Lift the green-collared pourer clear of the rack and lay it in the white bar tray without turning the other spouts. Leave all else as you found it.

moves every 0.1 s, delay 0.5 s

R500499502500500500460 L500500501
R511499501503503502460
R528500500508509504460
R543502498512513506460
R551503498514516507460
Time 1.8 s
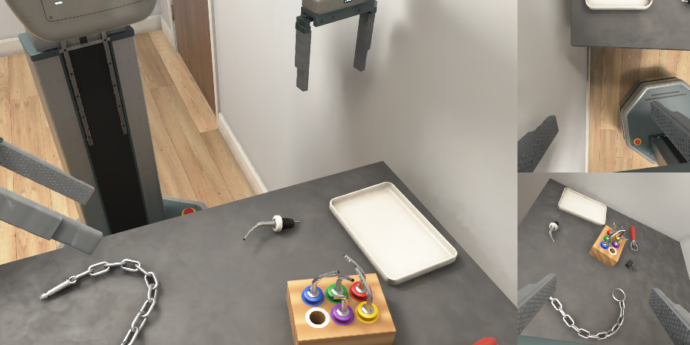C541 R450604349576565504534466412128e327600366 L534627465500600500414500448128e488497431

R553503498515517507461 L501500502
R553502499515517507500
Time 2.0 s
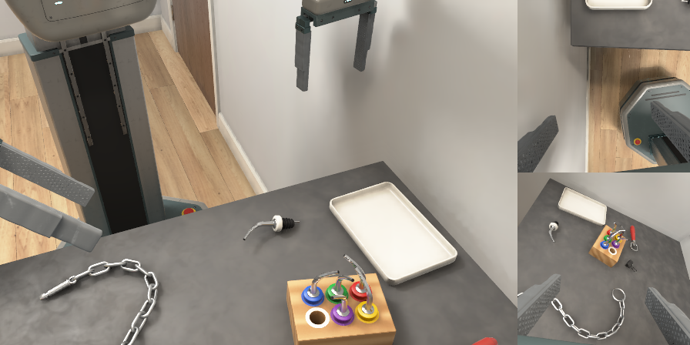C541 R450604349575566504533467412089e328600366 L534627465500600500414500448128e488497431

R553503499515517507500
R552504499515517508500
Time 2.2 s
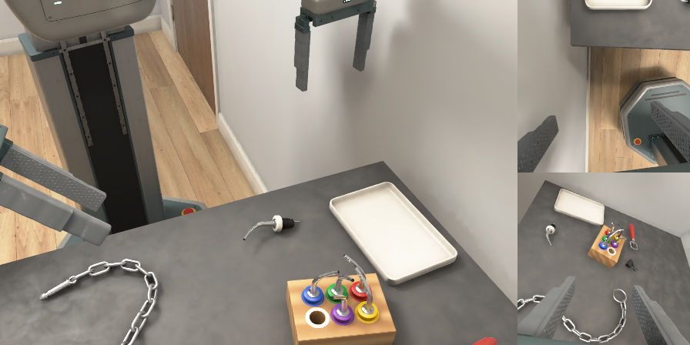C541 R457604348574568503528474407050e336601363 L533627465500600500414500448128e488497431

R552505499515517508500
R551506500515517507500
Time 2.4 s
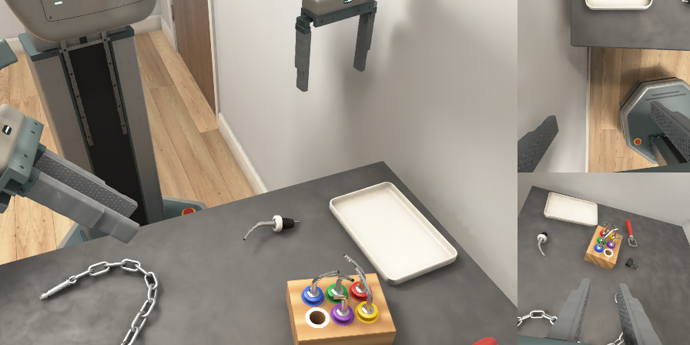C541 R466605348571570503520484403011e346601360 L534627465500600500414500448128e488497431

R549507501515517507500
R547508501515517507500
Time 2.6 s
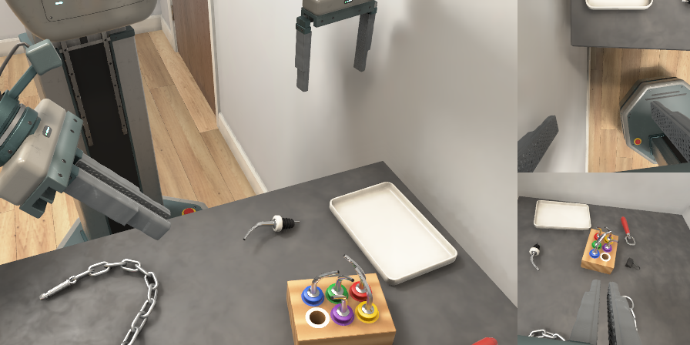C541 R475606347568573503511494401011e357600358 L534627465500600500414500448128e488497431

R544510501515517507500
R542511501515517507500
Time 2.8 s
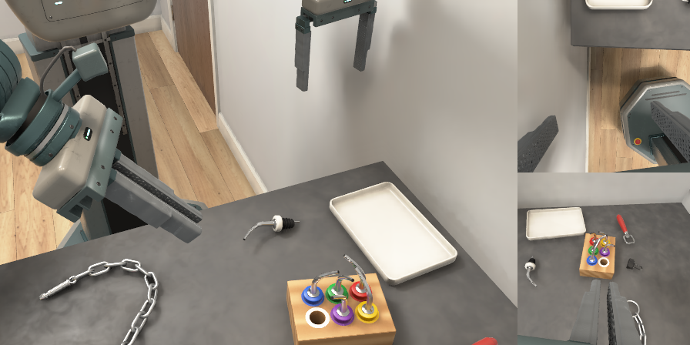C541 R483607346565576503501503400011e368599357 L534627465500600500414500448128e488497431

R540513502514517507500
R537513503514517507500
